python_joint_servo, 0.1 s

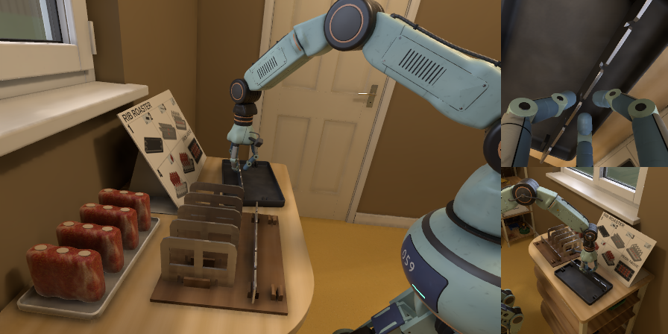R joints 37 53 70 6 52 -49, 475 -383 65, -1 0 -100, 99 14 -1, 23, tips 0 -20 146, 17 10 147, -17 10 146. Torso joints 277. Base. Camera 445 455 435, -1 -92 -40, -99 -4 10
arm.servo_j([0.653, 0.918, 1.222, 0.099, 0.906, -0.849])
arm.gripper.move(0.023)
arm.move_thumb(0.000, -0.020, 0.146)
arm.move_index(0.017, 0.010, 0.147)
arm.move_middle(-0.017, 0.010, 0.146)
torso.move(0.277)
base.move(0.000, 0.000, 0.000)

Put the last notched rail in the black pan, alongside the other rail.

arm.servo_j([0.632, 0.850, 1.332, 0.099, 0.865, -0.832])
arm.move_middle(-0.016, 0.010, 0.146)
